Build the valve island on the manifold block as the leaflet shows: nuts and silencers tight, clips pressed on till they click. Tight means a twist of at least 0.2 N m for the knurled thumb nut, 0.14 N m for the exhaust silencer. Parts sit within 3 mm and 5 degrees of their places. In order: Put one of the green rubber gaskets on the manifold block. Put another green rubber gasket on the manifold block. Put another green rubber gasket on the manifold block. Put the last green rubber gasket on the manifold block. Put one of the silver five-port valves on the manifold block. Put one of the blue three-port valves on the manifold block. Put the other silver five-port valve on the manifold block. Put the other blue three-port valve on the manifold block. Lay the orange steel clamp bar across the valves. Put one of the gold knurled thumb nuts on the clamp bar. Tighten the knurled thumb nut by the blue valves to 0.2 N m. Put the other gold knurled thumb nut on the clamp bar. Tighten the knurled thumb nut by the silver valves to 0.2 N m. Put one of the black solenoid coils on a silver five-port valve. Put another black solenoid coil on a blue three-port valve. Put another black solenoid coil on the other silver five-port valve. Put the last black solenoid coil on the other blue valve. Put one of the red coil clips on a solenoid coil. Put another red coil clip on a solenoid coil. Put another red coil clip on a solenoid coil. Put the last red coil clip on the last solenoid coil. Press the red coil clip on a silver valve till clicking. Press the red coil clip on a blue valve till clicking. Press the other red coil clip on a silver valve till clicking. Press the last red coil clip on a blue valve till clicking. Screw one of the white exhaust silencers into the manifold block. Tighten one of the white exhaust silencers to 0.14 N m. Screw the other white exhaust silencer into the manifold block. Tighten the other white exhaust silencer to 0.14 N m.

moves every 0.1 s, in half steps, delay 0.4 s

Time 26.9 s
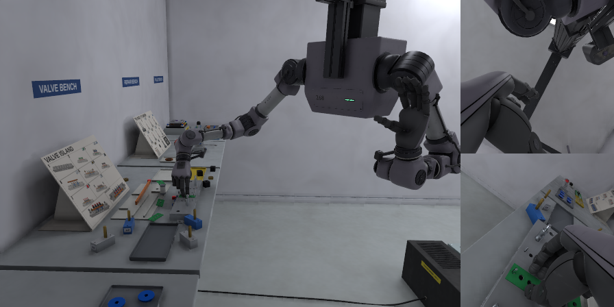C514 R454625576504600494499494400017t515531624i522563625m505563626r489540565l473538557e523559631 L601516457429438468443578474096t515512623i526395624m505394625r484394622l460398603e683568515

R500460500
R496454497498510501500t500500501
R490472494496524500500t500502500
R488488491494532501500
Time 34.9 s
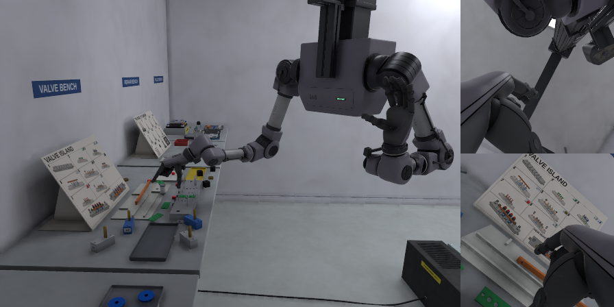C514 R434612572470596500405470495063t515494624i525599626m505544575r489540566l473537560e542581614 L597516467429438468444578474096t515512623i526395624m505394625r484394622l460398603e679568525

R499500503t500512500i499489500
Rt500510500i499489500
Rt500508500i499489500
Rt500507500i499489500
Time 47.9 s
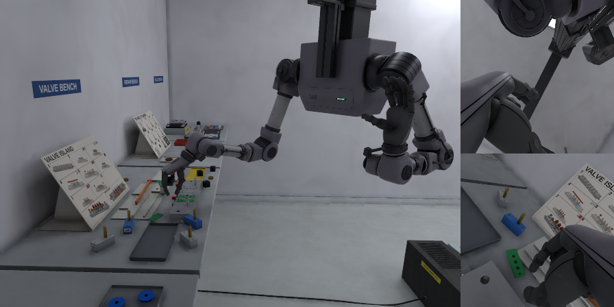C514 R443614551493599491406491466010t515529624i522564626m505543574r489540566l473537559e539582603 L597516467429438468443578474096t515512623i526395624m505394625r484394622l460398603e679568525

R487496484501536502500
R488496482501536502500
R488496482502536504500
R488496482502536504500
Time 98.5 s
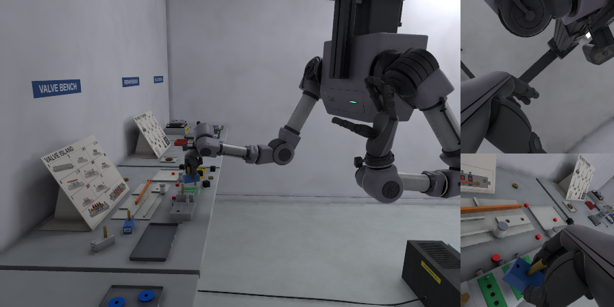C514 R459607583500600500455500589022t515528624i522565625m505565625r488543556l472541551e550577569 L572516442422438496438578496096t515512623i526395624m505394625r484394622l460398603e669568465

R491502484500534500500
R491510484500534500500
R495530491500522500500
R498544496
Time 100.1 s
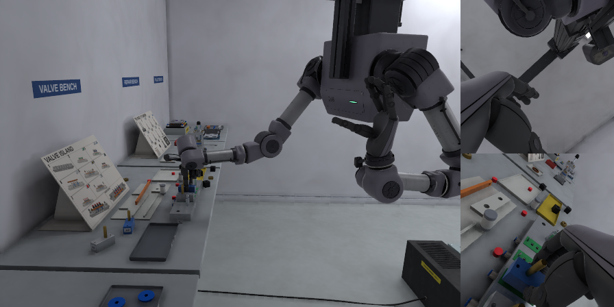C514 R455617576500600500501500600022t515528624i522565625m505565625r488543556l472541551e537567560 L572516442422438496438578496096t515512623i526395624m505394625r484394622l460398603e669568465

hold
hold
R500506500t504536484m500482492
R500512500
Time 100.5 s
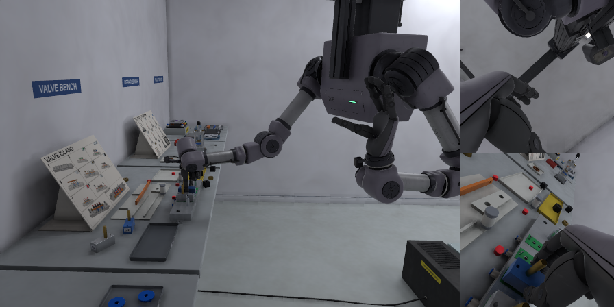C514 R455619576500600500501500600022t515528624i522565625m505565625r488543556l472541551e537567560 L572516442422438496438578496096t515512623i526395624m505394625r484394622l460398603e669568465

R500508500
hold
hold
R500500500
Rt503528490i499486496m500486495
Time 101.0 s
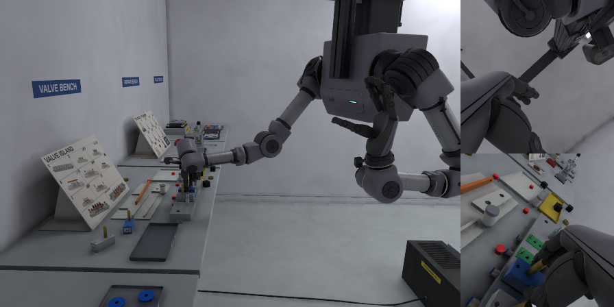C514 R455621576500600500501500600022t515528624i522565625m505565625r488543556l472541551e537567560 L572516442422438496438578496096t515512623i526395624m505394625r484394622l460398603e669568465

Rt501510498i500495499m500495499
Rt500499500i500501500m500500499
Rm500500499
Ri500501500m500501500
Rt500500499i500501500m500501500
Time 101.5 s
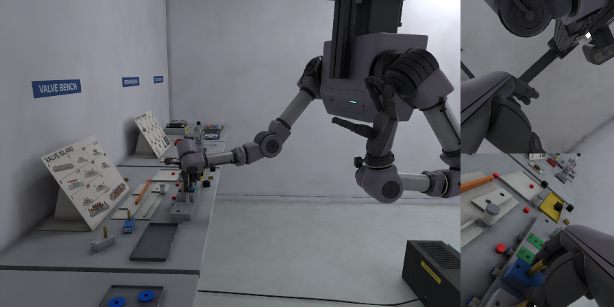C514 R455621576500600500501500600022t515528624i522565625m505565626r488543556l472541551e537567560 L572516442422438496438578496096t515512623i526395624m505394625r484394622l460398603e669568465

Rt500498500i500503500m500503500
Rt500494500i501506500m500506500r500499503l500499502
Rm500505500r500499505l501498505
Rt500497500i500503500r500499505l501498506
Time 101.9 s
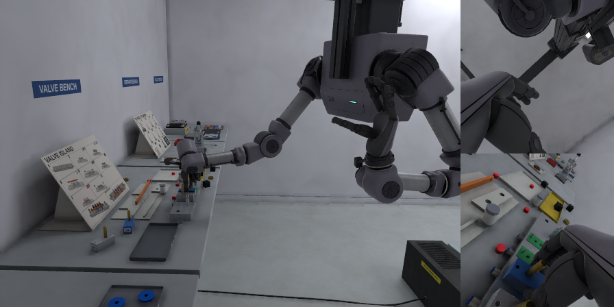C514 R455621576500600500501500600026t515526624i522567625m505567626r488543556l472541551e537567560 L572516442422438496438578496096t515512623i526395624m505394625r484394622l460398603e669568465

R500498500t501498500r500499505l500498505
R499478498r500499505l500499503
R500454500r500499504l500499502
R500444500r500499503
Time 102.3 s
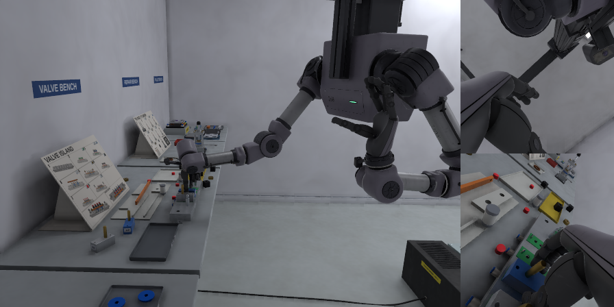C514 R455621577500600500501500600036t514522624i523573625m505572625r488542559l473539554e537567560 L572516442422438496438578496096t515512623i526395624m505394625r484394622l460398603e669568465

R501448502t500501500l500500501
R500466500
hold
hold
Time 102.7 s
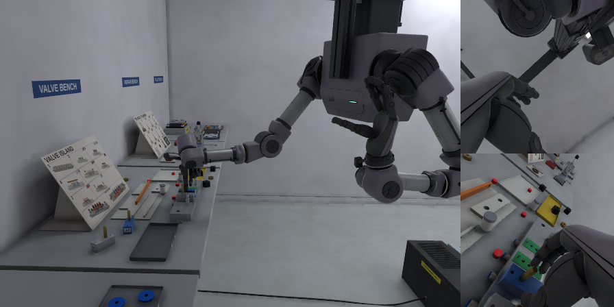C514 R455614576499600500501500600037t515521624i523573625m505573625r489541565l473537559e537567560 L572516442422438496438578496096t515512623i526395624m505394625r484394622l460398603e669568465

hold
R502492499499508507500t500498500i500502500m500502500
R503484496501518518500t500494500i501505500m500506500
R504482495504522523500t500491500i501509500m500509500
R506480494504524523500t500489500i501510500m500510500
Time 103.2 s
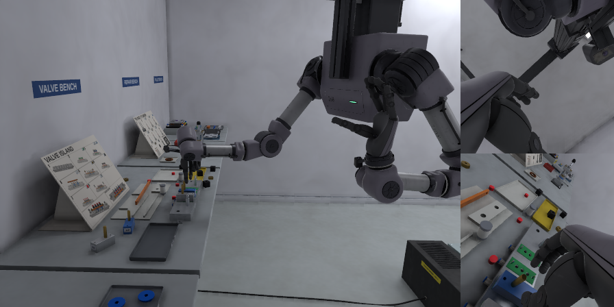C514 R455608576500600500501500600036t515521624i523573625m505573625r489540566l473537559e536567560 L572516442422438496438578496096t515512623i526395624m505394625r484394622l460398603e669568465

R505478493505526525500t500488500i501511500m500511500
R505478493506526527500t500488500i501511500m500511500
R505480493506526524500t500488500i501511500m500511500
R503480494508526523500
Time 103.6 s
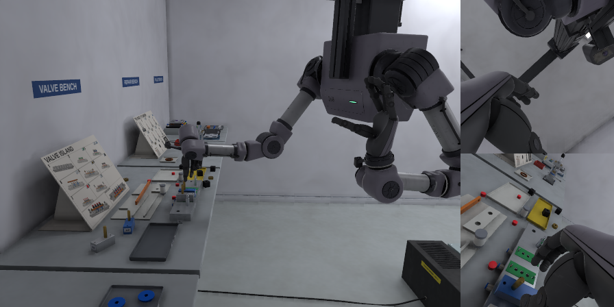C514 R455606576488599502512500599046t515517624i523578625m505578625r489540566l473537559e539568559 L572516442422438496438578496096t515512623i526395624m505394625r484394622l460398603e669568465

R502478492511526524500
R502480492511526524500
R503484494511522519500
R503486496509516516500
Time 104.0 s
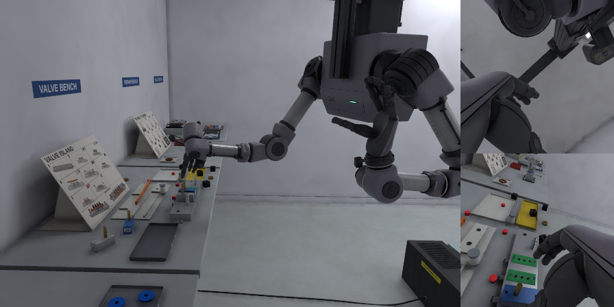C514 R456601575471595509532500595075t515502624i525592626m505592626r489540566l473537559e541570556 L572516442422438496438578496096t515512623i526395624m505394625r484394622l460398603e669568465

R501492497505510509500
hold
hold
R500500500
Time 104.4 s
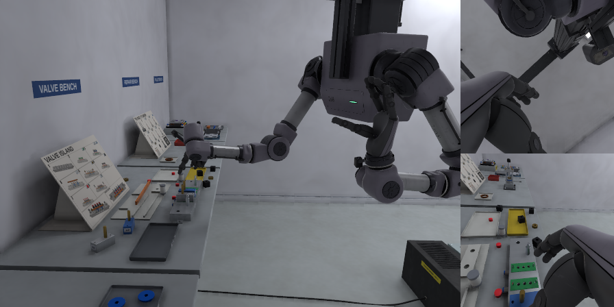C514 R456596574458588523549500587083t515498624i525595625m505595626r489540566l473537559e542569552 L572516442422438496438578496096t515512623i526395624m505394625r484394622l460398603e669568465

hold
B503503500
B509510500
B516518500
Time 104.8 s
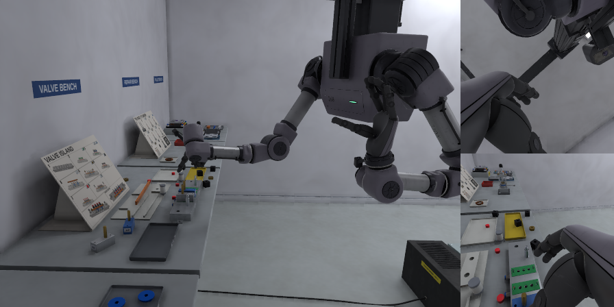C514 R456595574456585527553500585083t515498624i525595625m505595626r489540566l473537559e542569552 L572516442422438496438578496096t515512623i526395624m505394625r484394622l460398603e669568465

B521524500
B527530500
B532536500
B536540500
B539544500
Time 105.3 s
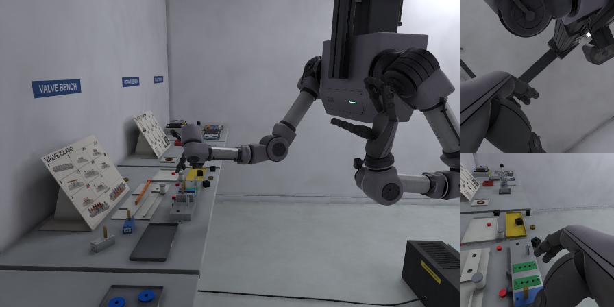C514 R454595569456585527553500585083t515498624i525595625m505595626r489540566l473537559e540569547 L570516437422438496438578496096t515512623i526395624m505394625r484394622l460398603e666568461

B542548500
B544550500
B545551500
B545551500
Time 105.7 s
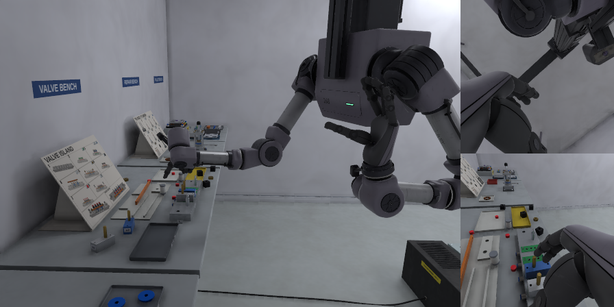C514 R445595551456585527552500585083t515498624i525595625m505595626r489540566l473537559e531569529 L561516419422438496438578496096t515512623i526395624m505394625r484394622l460398603e657568442

B545550500
B542547500
B539544500
B535540500
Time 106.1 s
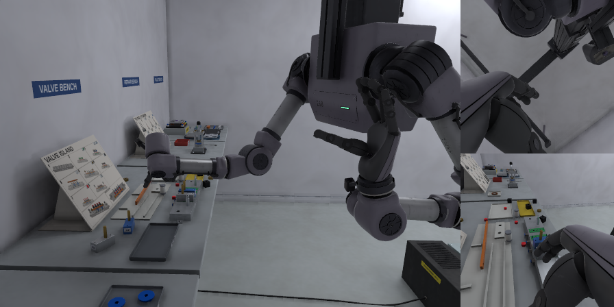C514 R433595525456585527553500585083t515498624i525595625m505595626r489540566l473537559e518569502 L548516393422438496438578496096t515512623i526395624m505394625r484394622l460398603e645568416

B531535500
B527531500
B522525500
B517519500
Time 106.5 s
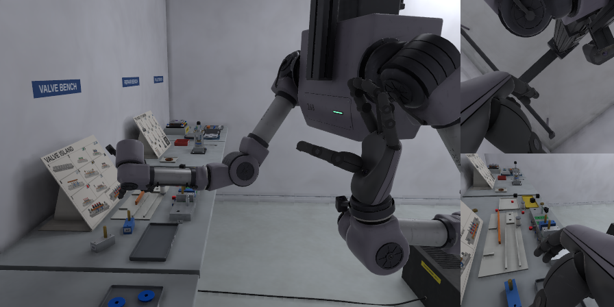C514 R420595498456585527553500585083t515498624i525595625m505595626r489540566l473537559e506569477 L535516366422438496438578496096t515512623i526395624m505394625r484394622l460398603e632568390

B510511500
B504504500
hold
hold
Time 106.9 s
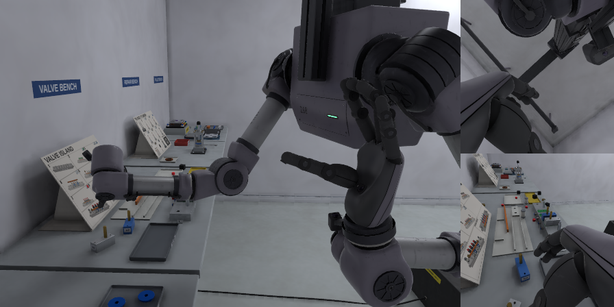C514 R412595482456585527553500585083t515498624i525595625m505595626r489540566l473537559e498569460 L527516350422438496438578496096t515512623i526395624m505394625r484394622l460398603e624568374

hold
hold
R500504500 L500504500
R500518500e500518500 L500518500e500518500
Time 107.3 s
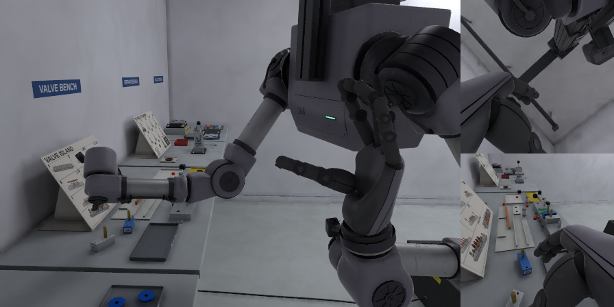C514 R410595478456585527553500585083t515498624i525595625m505595626r489540566l473537559e496569456 L526516346422438496438578496096t515512623i526395624m505394625r484394622l460398603e622568370

R500534500e500536500 L500534500e500536500
R501546502e500544500 L500546500e500544500
R500550500e501542502 L500550500e499542503
R500548500e500542500 L500548500e499542503
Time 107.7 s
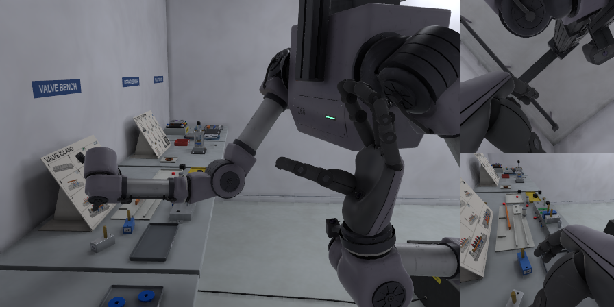C514 R410596478456585527553500585083t515498624i525595625m505595626r489540566l473537559e496569456 L526516346422438496438578496096t515512623i526395624m505394625r484394622l460398603e623568370

R500540500e500540500 L500540500e500540500
R500532500e499540498 L500534500e501540497
R500520500e499532498 L500520500e502532495
L500506500
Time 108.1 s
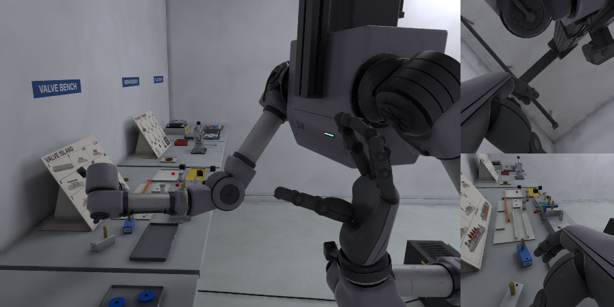C514 R410606478456585527553500585083t515498624i525595625m505595626r489540566l473537559e496577457 L526527346422438496438578496096t515512623i526395624m505394625r484394622l460398603e622577371

hold
hold
hold
hold
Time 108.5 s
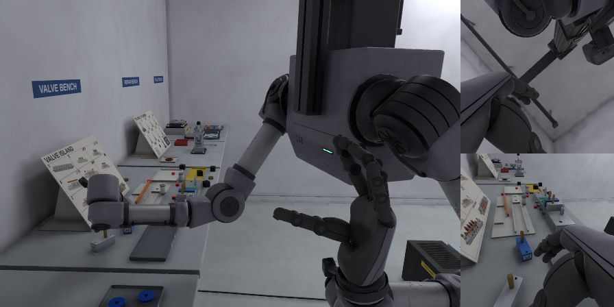C514 R410612478456585527553500585083t515498624i525595625m505595626r489540566l473537559e496586456 L526533346422438496438578496096t515512623i526395624m505394625r484394622l460398603e622585370

R482518508
R465536515
R469548515
R479556512500498500500
R485554510500498500500
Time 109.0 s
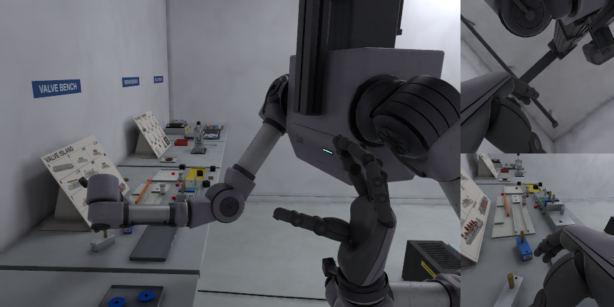C514 R410612478456585527553500585083t515498624i525595625m505595626r489540566l473537559e496586456 L526533346422438496438578496096t515512623i526395624m505394625r484394622l460398603e623585370

R482546512
R481532511
R488522507
R495512503
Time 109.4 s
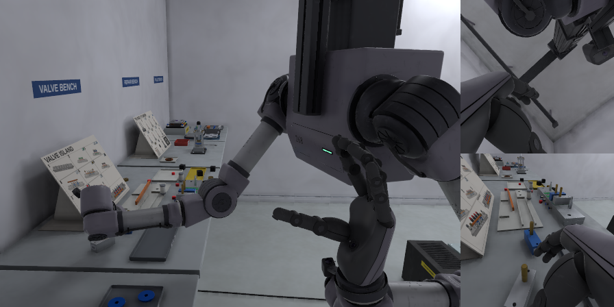C514 R404622481456585527552500585083t515498624i525595625m505595626r489540566l473537559e491583459 L526533346422438496438578496096t515512623i526395624m505394625r484394622l460398603e623585370

hold
R500500500
hold
Rt500503500i500498500m500499500
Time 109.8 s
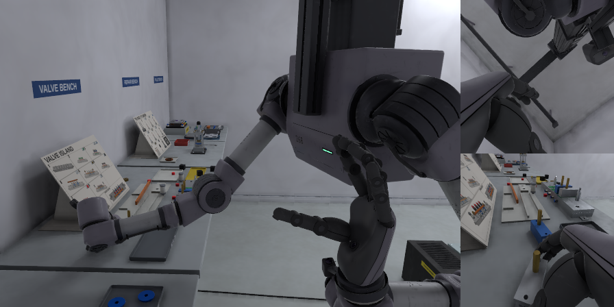C514 R400630483456585527552500585083t515498624i525595625m505595626r489540566l473537559e487580460 L526533346422438496438578496096t515512623i526395624m505394625r484394622l460398603e623585370

Rt500506500i500495500m500495500
Rt500506500
Rt500506500i500495500m500495500
Rt500506500i500495500m500495500
Rt500506500i500495500m500495500
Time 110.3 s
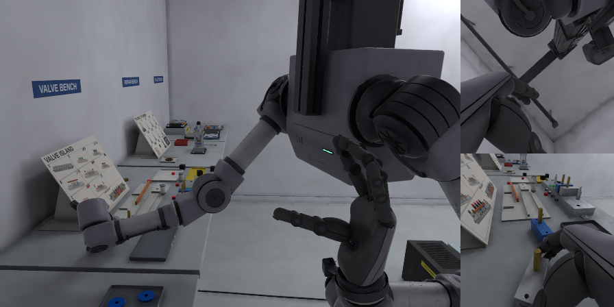C514 R400630483455585527552500585081t515499624i525594625m505595625r489540566l473537559e487580460 L526533346422438496438578496096t515512623i526395624m505394625r484394622l460398603e623585370

Rt500501500i500499500m500495500
Rt500509500i500496500m500497499r500500499l500500499
Rt501519499i499492500m500493499r500500497l500500498
Rt501528497i499487500m500489498l500500497
Rt501526497r500500497
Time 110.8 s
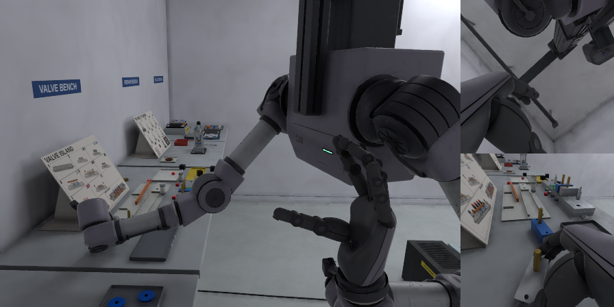C514 R400630484456585527552500585067t515506624i524588625m505588626r489540566l473537559e487580460 L526533346422438496438578496096t515512623i526395624m505394625r484394622l460398603e623585370

Rt502527497i499486500m500486498r500500497l500500498
Rt502526497l500500498
Ri499486499r500500497l500500498
hold
R500498500m500487498r500501497l500501498
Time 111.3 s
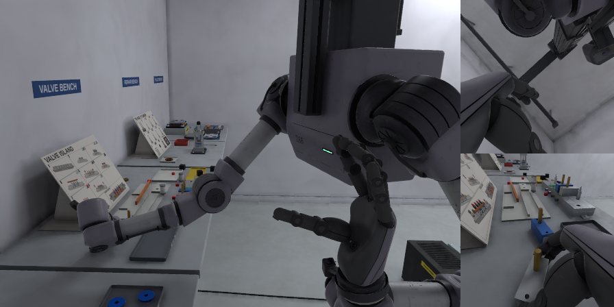C514 R400630483455585527552500585065t515508624i524588625m505588625r489540563l473537556e487580460 L526533346422438496438578496096t515512623i526395624m505394625r484394622l460398603e623585370

R500486500
R500472500500498500500
R498462501500490500500t503527496r500501498l500501498
R501462502500480500500
R501474502500472500500
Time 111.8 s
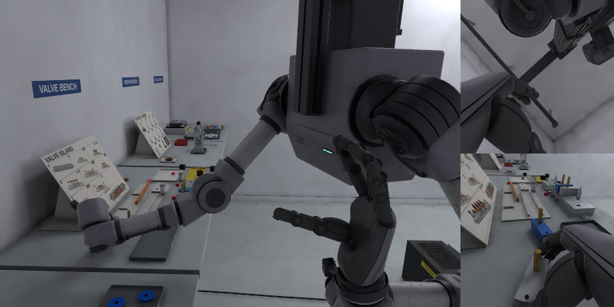C514 R400630483455585527552500585065t514508624i524587625m505587625r489540559l473538554e487580460 L526533346422438496438578496096t515512623i526395624m505394625r484394622l460398603e623585370

R502486504500468500500
R502490504501464502500
R500490504501464502500
R500490504500464500500
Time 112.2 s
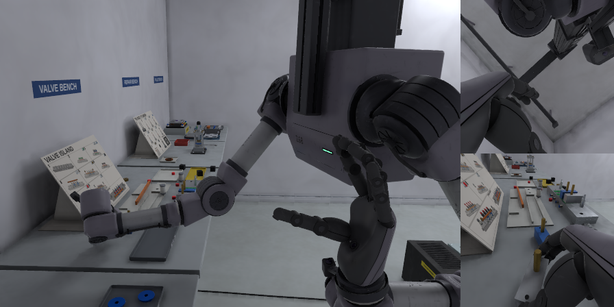C514 R400623483453585523545500589064t514508624i524587625m505587625r488542556l472539552e491584461 L526533346422438496438578496096t515512623i526395624m505394625r484394622l460398603e623585370

R499490503500464500500
R499490503501466502500
R501490502501464502500
R500490504500464500500
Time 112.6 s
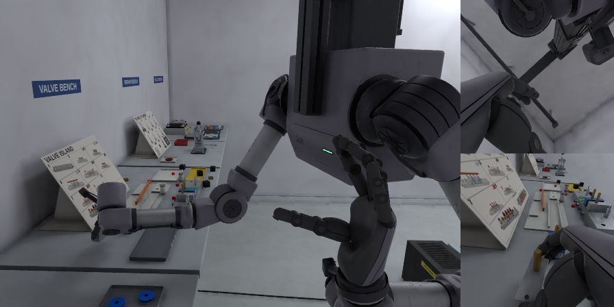C514 R400621484449585510520500598064t515508624i524587625m505587625r488542556l472539551e499590465 L526533346422438496438578496096t515512623i526395624m505394625r484394622l460398603e623585370

R500490504500466500500
R500488504500464500500t504527497r500501500l500501499
R499490503500464500500
R497490504500464500500
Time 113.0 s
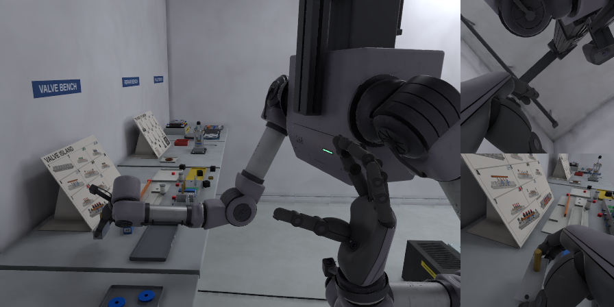C514 R400618483448585496492500600064t515508624i524587625m505587625r488542556l472539551e506594470 L526533346422438496438578496096t515512623i526395624m505394625r484394622l460398603e623585370

R497490504498466501500
R499490503498464501500
R499490503500464500500
R497490504500464500500
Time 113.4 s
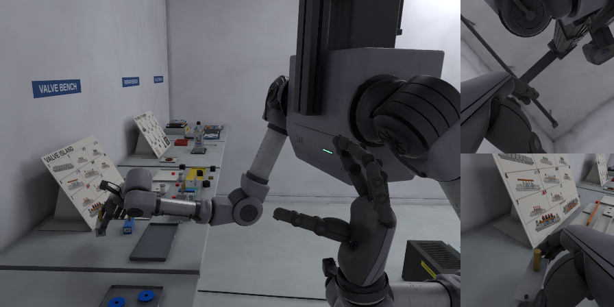C514 R400616484451586482465500594064t516508624i524587625m505587625r488543556l472540551e511597477 L526533346422438496438578496096t515512623i526395624m505394625r484394622l460398603e623585370

R497488504500464500500
R497488504500464500500
R499490503500464500500
R499490503500464500500
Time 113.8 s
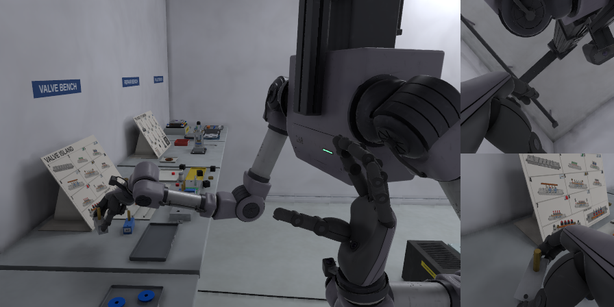C514 R400614484458585469441500581064t516508624i524587625m505587625r488543556l472540550e513598486 L526533346422438496438578496096t515512623i526395624m505394625r484394622l460398603e623585370

R497488504498464501500
R497488504498464501500t501527496
R496488502500466500500
R496490502500466500500
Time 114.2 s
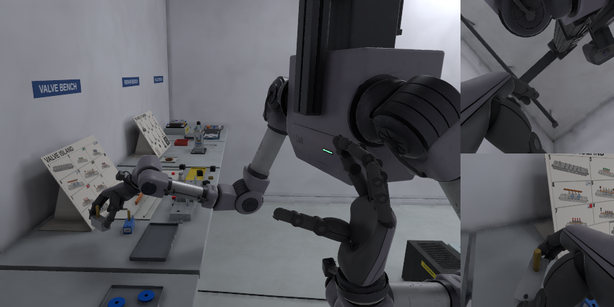C514 R400612484468586459421500562064t516508624i524587625m505587625r488543556l472540550e513596497 L526533346422438496438578496096t515512623i526395624m505394625r484394622l460398603e623585370

R496490502500464500500
R496490502499464498500
R495490503499464498500
R496490502500464500500
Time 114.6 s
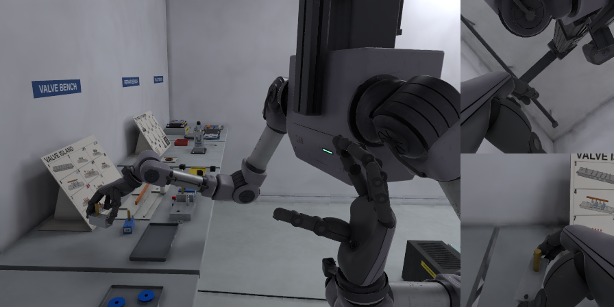C514 R400610484480585452408500538064t515508624i524587625m505587625r488543556l472540550e511592508 L526533346422438496438578496096t515512623i526395624m505394625r484394622l460398603e623585370

R496488502500464500500
R496488502500464500500
R496488500500466500500
R496490500498470501500
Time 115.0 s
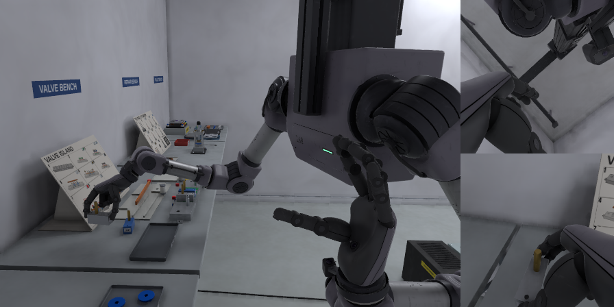C514 R400608484494585448401500512064t515508624i524587625m505587625r488543556l472540550e507587517 L526533346422438496438578496096t515512623i526395624m505394625r484394622l460398603e623585370

R498492501498476501500
R500496500500486500500
hold
R500500500
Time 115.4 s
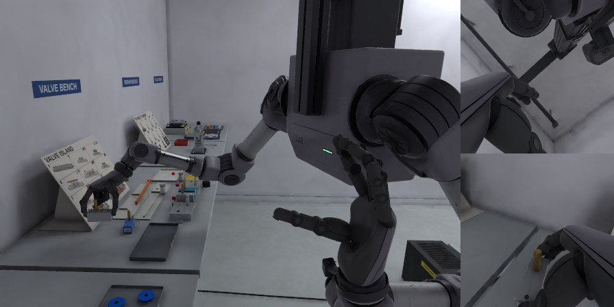C514 R400606484508586449401500484064t515508624i524587625m505587625r488543556l472540550e500581520 L526533346422438496438578496096t515512623i526395624m505394625r484394622l460398603e623585370

hold
Rt503527496
hold
B499499496
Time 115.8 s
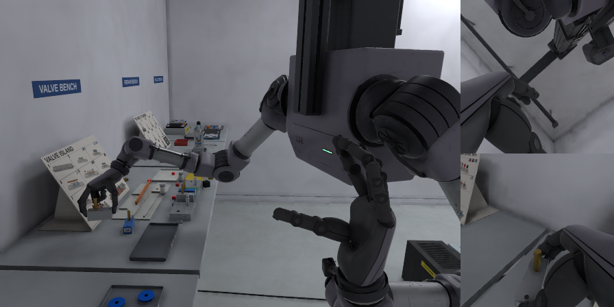C514 R400605484514585450404499473064t515508624i524587625m505587625r488543556l472540550e497579520 L526533346422438496438578496096t515512623i526395624m505394625r484394622l460398603e623585370

B496497483
B492494465
B488492450
B485490440
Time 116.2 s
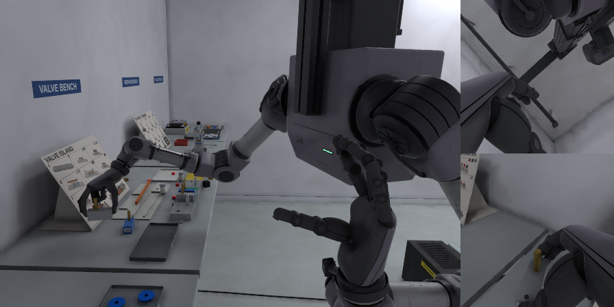C514 R400605484514585450404499473064t515508624i524587625m505587625r488543556l472540550e497579520 L526533346422438496438578496096t515512623i526395624m505394625r484394622l460398603e623585370

B484490437
B486491441
B489492451
B492495466
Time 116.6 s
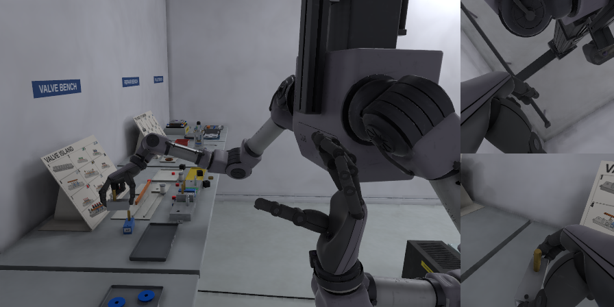C514 R410605507507585448401499485064t515508624i524587625m505587625r488543556l472540550e508579530 L519533355422438505438578504096t515512623i526395624m505394625r484394622l460398603e619585368

B496498484
hold
hold
hold
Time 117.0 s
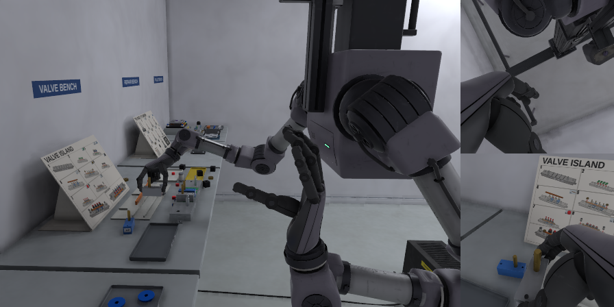C514 R430605537499585448400499502064t515508624i524587625m505587625r488543556l472540550e532579544 L512533370424438518439578514096t515512623i526395624m505394625r484394622l460398603e612586365

hold
R506470511
R512446525
R525460557
